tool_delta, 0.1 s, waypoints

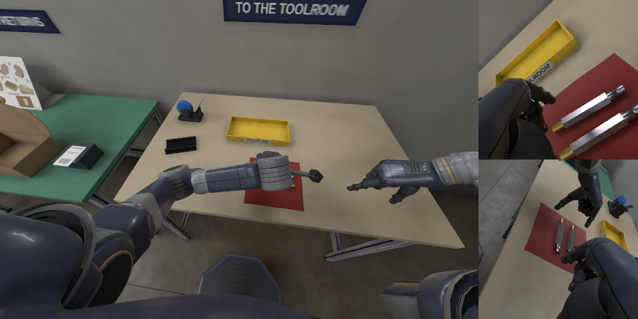R 376 420 196, -6 100 2, -95 -6 32, 69, tips 15 -11 123, 15 104 124, 6 44 74, -10 40 66, -21 39 60. L 110 488 304, 1 100 5, -16 5 -98, 67, tips 15 8 124, 15 -104 124, 6 -44 74, -10 -40 66, -22 -39 59. Base. Head 9 53. Camera 569, 0 80 60, 100 0 0

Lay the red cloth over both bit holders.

R502507505500500500487t500510501i500491500m500500500r500500499l500500500 L498504501500500507483t500486501i500509501m500500501r500500498l500500500 B500500500
